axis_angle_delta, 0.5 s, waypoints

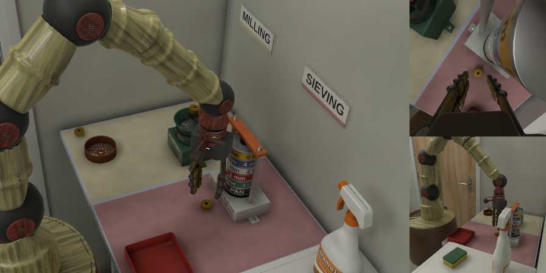R 509 22 76, -1 -1 -100, 57 -82 0, 48. Camera -75 -809 1088, 43 64 -64, 86 -51 7

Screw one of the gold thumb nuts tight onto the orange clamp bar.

position: 0.2 -0.1 -3.2; rotation: 0.29 -0.95 0.14 0.2
